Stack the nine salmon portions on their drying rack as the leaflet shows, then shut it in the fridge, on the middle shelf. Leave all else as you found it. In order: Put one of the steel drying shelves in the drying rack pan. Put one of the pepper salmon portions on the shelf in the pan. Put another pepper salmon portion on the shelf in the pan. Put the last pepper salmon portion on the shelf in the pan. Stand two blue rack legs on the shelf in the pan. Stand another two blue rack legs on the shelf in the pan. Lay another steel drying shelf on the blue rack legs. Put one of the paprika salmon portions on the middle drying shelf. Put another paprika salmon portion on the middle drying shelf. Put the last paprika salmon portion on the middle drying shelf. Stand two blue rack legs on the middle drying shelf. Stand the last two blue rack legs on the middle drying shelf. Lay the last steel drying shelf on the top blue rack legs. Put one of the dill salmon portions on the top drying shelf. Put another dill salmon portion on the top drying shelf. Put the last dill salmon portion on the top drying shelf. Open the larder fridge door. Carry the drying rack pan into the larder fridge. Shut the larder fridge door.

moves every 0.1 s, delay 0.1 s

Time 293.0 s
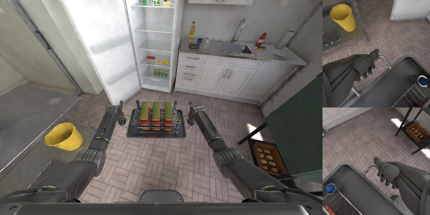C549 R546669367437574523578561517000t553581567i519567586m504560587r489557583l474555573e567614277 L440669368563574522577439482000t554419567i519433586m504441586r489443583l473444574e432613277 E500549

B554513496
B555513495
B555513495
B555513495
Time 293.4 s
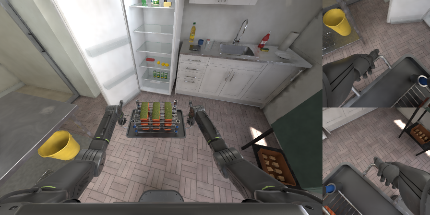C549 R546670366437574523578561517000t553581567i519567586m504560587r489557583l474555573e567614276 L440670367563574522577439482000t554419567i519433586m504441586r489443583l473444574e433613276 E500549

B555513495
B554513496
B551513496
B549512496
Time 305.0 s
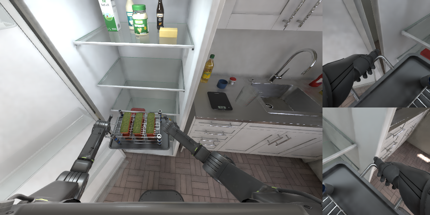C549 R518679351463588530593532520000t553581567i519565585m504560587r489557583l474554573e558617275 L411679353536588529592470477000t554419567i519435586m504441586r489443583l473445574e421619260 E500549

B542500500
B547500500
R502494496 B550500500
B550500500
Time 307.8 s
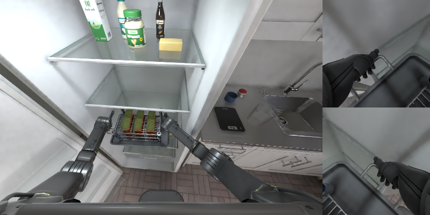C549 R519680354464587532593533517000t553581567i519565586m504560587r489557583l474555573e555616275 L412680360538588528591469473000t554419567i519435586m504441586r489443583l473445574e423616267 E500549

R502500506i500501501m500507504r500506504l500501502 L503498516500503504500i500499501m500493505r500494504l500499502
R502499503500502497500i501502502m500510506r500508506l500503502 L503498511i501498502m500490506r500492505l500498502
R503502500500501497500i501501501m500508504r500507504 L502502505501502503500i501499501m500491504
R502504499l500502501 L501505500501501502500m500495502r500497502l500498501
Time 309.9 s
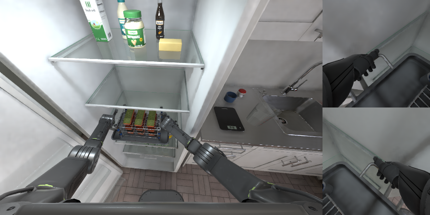C549 R519685359467588534595530514000t554581567i519568588m504570593r489566589l473557577e548613280 L412685369537589527591472468000t554419567i520432588m504429593r489434589l474442577e427610280 E500549

R510499483 L488498485
R505499468500499498500 L491498468
R500499453e525519470 L494498453
R497499447e521520464 L495498446
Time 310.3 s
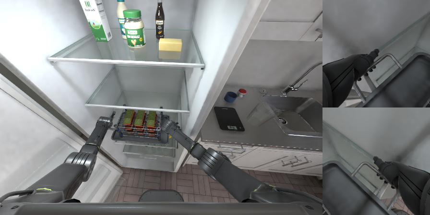C549 R522684352470589534595527514000t554581567i519568588m504570593r489566589l473557577e553616276 L408685363534590528592475468000t554419567i520432588m504429593r489434589l474442577e424613273 E500549

R496503445e508523452 L496502445
R496509447500500501500e499523446 L496508447
R497518451501499503500e499519449 L496518451501501499500e488507455
R496524454503498504500e505513457 L497525454502501499500e492505461
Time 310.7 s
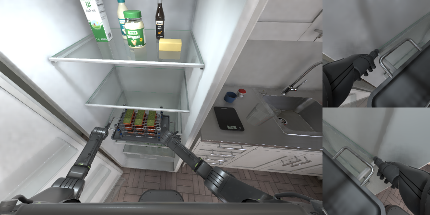C549 R520686335469589534595527515000t554581567i519568588m504570593r489566589l473557577e557624262 L406686345534590528592475468000t554419567i520432588m504429593r489434589l474442577e418620254 E500549

R491522454504497506500e508509462 L503523454502501499500e496504460
R484515454504497507500e507506464 L510516453503501499500e499503456
R477508455504496508500e504505467 L518508453503501498500
R471503460504496508500e499503473 L524504457503501498500
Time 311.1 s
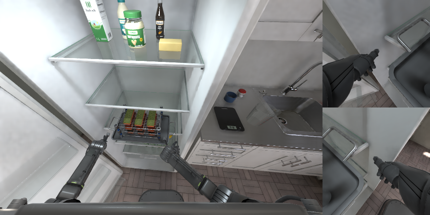C549 R516693319462585536592533520000t554581567i519568588m504570593r489566589l473557577e560628247 L407694329535588530591475466000t554419567i520432588m504429593r489434589l474442577e416621239 E500549

R462500473504496508500e489502483 L534502468503501498500
R456499486504497508500e480501494 L543502479503501498500
R453499497503497507500e474501503 L547501489
R456498503503497506500e473500508 L545501496502501499500
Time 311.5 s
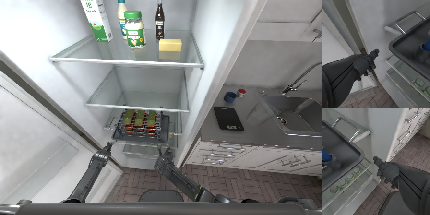C549 R502693311453579539588540525000t554581567i519568588m504570593r489566589l473557577e557629240 L419695319538586533590474464000t554419567i520432588m504429593r489434589l474442577e420623227 E500549

R468498509502498505500 L535500504502501499500
R482499514 L522500511
R494500518 L512500517
R500500522 L506500521
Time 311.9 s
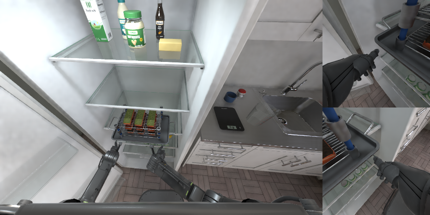C549 R491693314448576539585544528000t554581567i519568588m504570593r489566589l473557577e548628243 L430695321539585534589474463000t554419567i520432588m504429593r489434589l474442577e428625225 E500549

R502499524 L504500524
R503499526 L503499526
R504499528500499500500t504498501e500494526 L503499529t503502501
R504500530t505497501e502493530 L503499530
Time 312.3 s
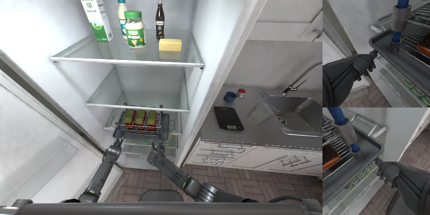C549 R491693323448576540585544528000t550582567i519568588m504570593r489566589l473557577e546627250 L432695329539585535589474463000t550417567i520432588m504429593r489434589l474442577e430627234 E500549

R505500531e502492530 L503499530t505503501
R504500530t505497500e500491529 L503499530
R504499529t506497500e499489529 L503499529t506504501
R504499528t507496500e499488530 L503499529t507504501
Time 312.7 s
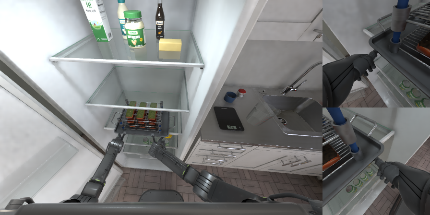C549 R492693332448575540585544528000t551582567i519568588m504570593r489566589l473557577e546625259 L433695339539585535590474464000t550417567i520432588m504429593r489434589l474442577e432627242 E500549

R504499529t508496500e497487529 L503499529t508505501
R504499528t508496500e494488523 L503499527t508505501
R503498520 L503498519t509505501
R502497506t508496500 L501497506t509505501
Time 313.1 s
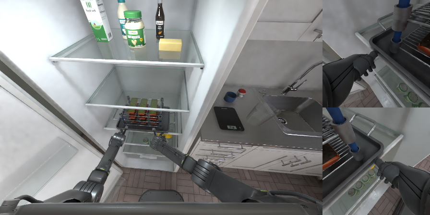C549 R493693342448575540585544528000t552581567i519568588m504570593r489566589l473557577e544621268 L433695348539585535589474464000t552418567i520432588m504429593r489434589l474442577e434625252 E500549

R501494481t507496501 L498493482t508505501
R501490461 L495490462t507505500
R501492462t499500500 L495491463t500501500
R501495477t496502500 L498494477t496497500
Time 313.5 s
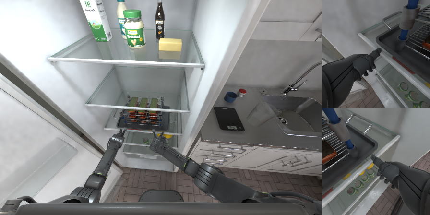C549 R493691334448576539585544529000t560577567i519568588m504570593r489566589l473557577e547622264 L432693341539585535589474464000t560423567i520432588m504429593r489434589l474442577e433626247 E500549

R500499492t495502500 L499498492t495497500
Rt497502500
hold
hold
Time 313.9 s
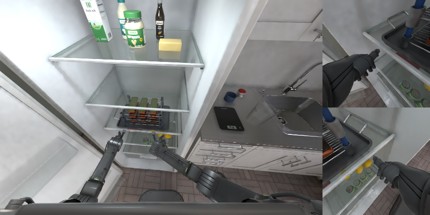C549 R493690332448576539585544529000t555580567i519568588m504570593r489566589l473557577e549624261 L432693338539585534589474463000t555420567i520432588m504429593r489434589l474442577e431626242 E500549

hold
hold
R501499498 L500499498
hold
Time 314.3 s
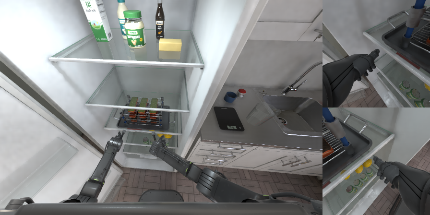C549 R493690332448576539585544529000t554581567i519568588m504570593r489566589l473557577e549624261 L432692338539585535589474463000t554420567i520432588m504429593r489434589l474442577e431627242 E500549

hold
hold
hold
L501499499 B498500500
B493501499
